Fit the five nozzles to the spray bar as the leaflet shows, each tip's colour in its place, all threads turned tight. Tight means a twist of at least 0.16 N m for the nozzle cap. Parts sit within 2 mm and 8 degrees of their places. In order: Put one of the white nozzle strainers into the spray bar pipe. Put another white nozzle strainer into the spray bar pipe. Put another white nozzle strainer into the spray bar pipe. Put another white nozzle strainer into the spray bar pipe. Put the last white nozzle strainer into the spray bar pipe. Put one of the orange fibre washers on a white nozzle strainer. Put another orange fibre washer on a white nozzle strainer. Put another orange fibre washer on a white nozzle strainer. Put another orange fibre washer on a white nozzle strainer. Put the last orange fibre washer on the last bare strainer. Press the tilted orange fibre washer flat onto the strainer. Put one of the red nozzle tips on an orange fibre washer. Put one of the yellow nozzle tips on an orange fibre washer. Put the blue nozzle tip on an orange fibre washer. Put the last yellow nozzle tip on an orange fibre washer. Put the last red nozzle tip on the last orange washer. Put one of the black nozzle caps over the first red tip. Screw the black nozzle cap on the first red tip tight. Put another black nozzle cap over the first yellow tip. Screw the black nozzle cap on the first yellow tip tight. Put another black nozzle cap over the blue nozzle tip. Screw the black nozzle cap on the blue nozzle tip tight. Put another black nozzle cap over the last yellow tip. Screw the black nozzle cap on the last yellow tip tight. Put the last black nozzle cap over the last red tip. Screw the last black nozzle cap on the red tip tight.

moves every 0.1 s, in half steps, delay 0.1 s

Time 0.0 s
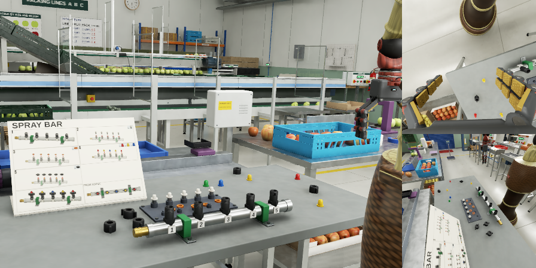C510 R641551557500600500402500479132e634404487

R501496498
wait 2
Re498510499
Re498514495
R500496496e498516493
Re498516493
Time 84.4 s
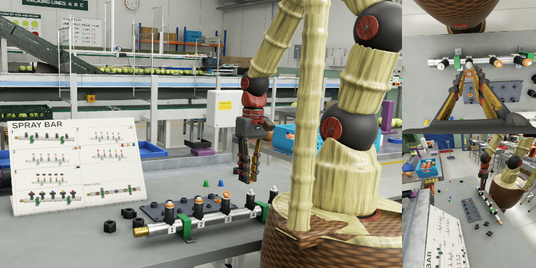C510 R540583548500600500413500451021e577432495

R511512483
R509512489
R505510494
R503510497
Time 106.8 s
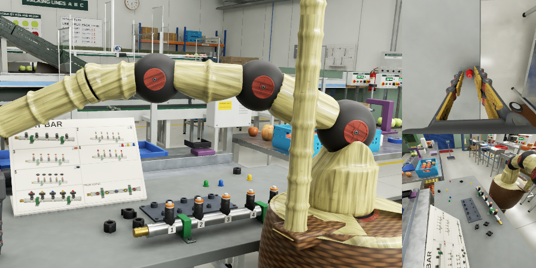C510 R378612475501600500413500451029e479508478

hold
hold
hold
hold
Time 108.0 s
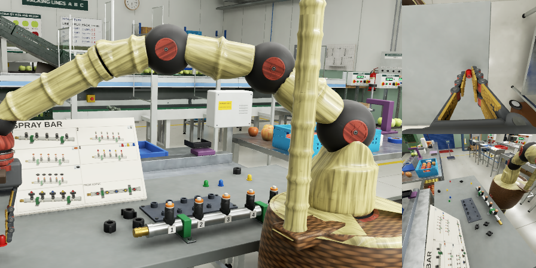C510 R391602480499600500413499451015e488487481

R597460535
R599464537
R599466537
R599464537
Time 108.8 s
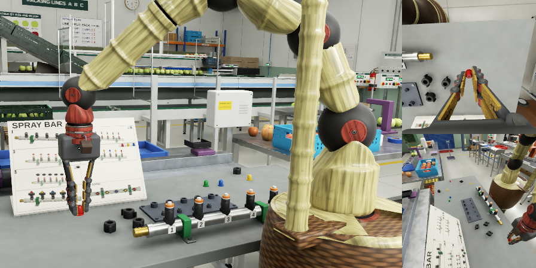C510 R433588496499600500413499451016e517454488

R599468537
R600470535
R601470538
R601470538
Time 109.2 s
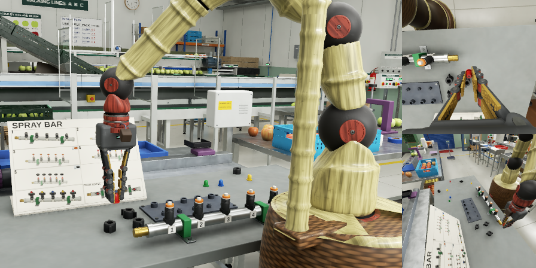C510 R454582504499600500413499451015e533444490

R599472540
R598472538
R595478536
R577486529
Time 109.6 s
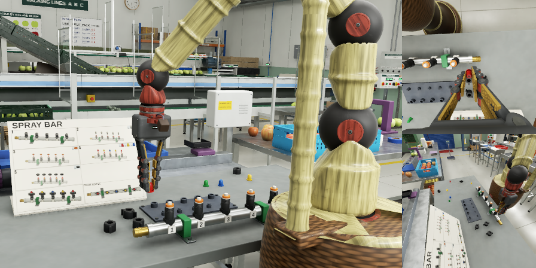C510 R475578512499600500413499451015e549437491

R556496520
R528508510
R507516503
R502514501
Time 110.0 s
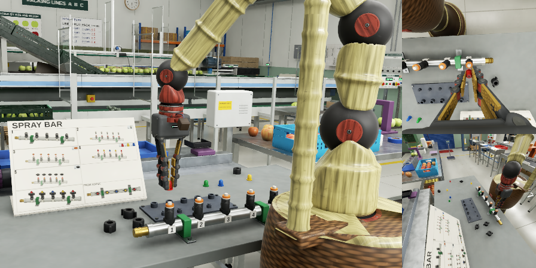C510 R482579515500600500413500451015e552436492

R503508500
hold
hold
hold
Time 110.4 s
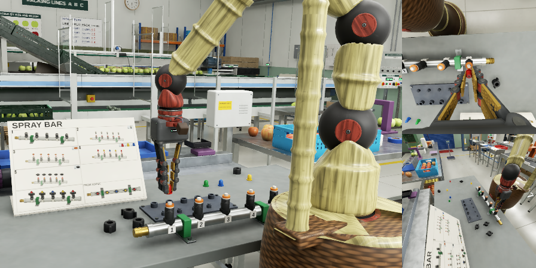C510 R482581515500600500413500451015e551436492

hold
hold
hold
hold
R501498498
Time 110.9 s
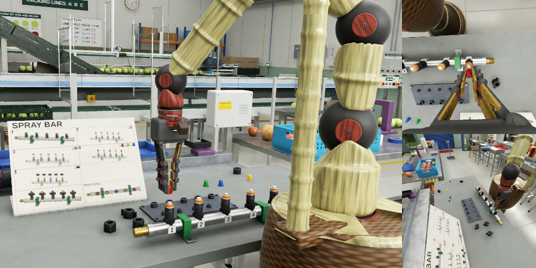C510 R482581515500600500413500451015e551437492

hold
hold
hold
R507502495
R509506489
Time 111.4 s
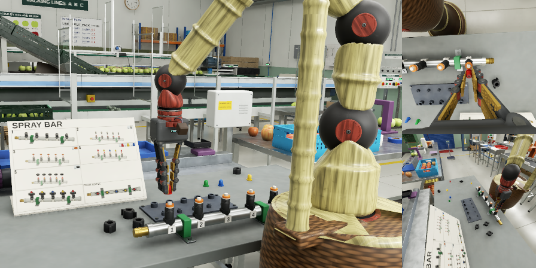C510 R482581515500600500413500451015e551437492

R511510486
R511510486
R508512491
R504510495
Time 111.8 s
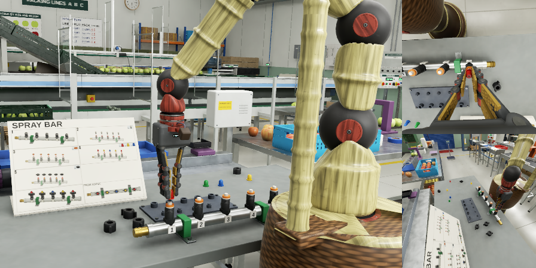C510 R483584512500600501413500451015e550437492

R504510498
R503508500
R503508500
R503508500
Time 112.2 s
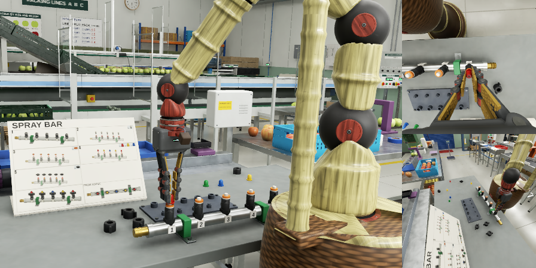C510 R483587512500600500413500451015e548438492

hold
R503500500
hold
hold
R504500498500500500510
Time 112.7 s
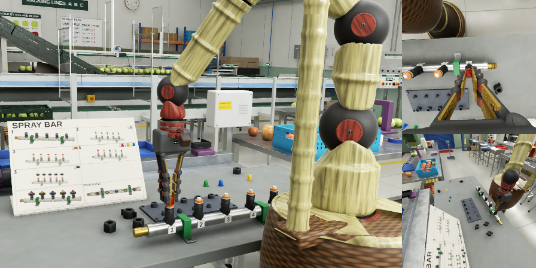C510 R483588512500600500413500451015e548439492

hold
hold
hold
hold
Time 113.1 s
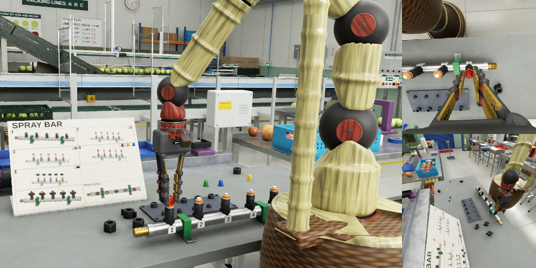C510 R483588512500600500413500451025e548439492

hold
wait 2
R501472498
R503452503500500500505
R512448523
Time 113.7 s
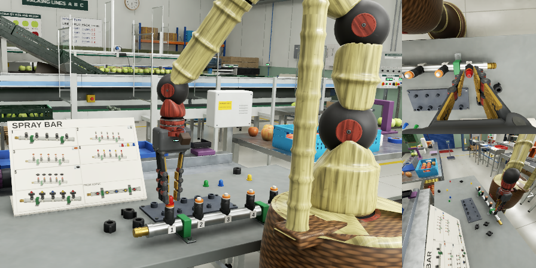C510 R483583512500600500413500451025e551437492

R526460544
R537472572
R546486589
R550494600
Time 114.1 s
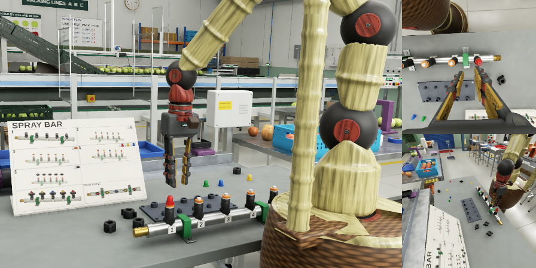C510 R490578526500600500413500451030e557435495

R550498600
R551500598
R554502598
R553504600
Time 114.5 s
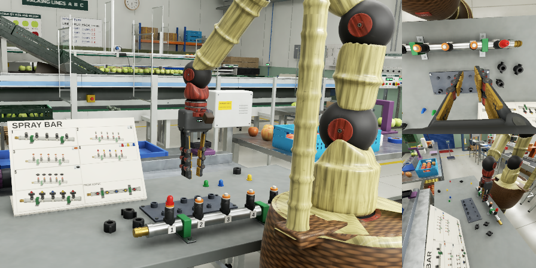C510 R501578547500600499413499451030e559435502

R552506601
R552508601
R551510599
R551510599
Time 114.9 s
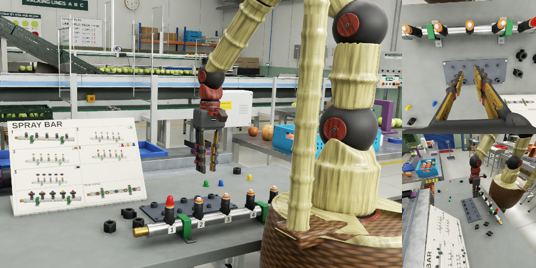C510 R511580569500600499413499451030e560438512

R551508599
R552510601
R552512601
R551512599
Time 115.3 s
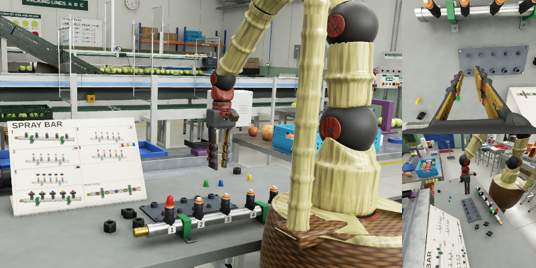C510 R521583590500600499413499451030e561442525

R551512598
R551512598
R550514600
R550514600
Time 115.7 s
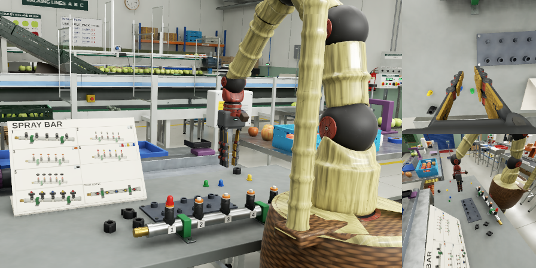C510 R532586611500600499413499451030e563448538

R551516599
R550516600
R550516597
R549518599
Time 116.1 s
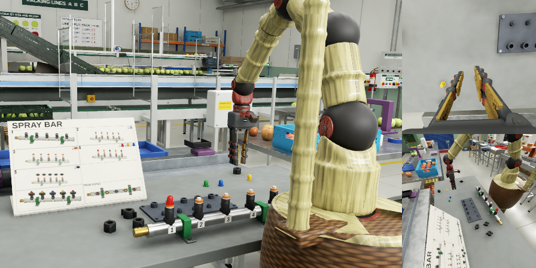C510 R542589632500600499413499451030e566457552

R547520598
R547522595
R546522592
R538524574
